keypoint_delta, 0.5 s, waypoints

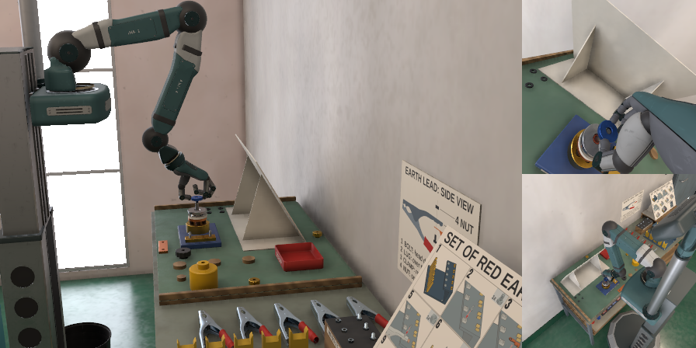R -204 561 1841, -1 99 10, 99 0 13, 19, tips 16 23 106, 17 71 107, 6 44 67. Base. Camera 685, 0 25 97, 100 1 0

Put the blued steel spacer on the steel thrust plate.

R500524500504501500495501499t500502500i500498499m500500500 B500500500
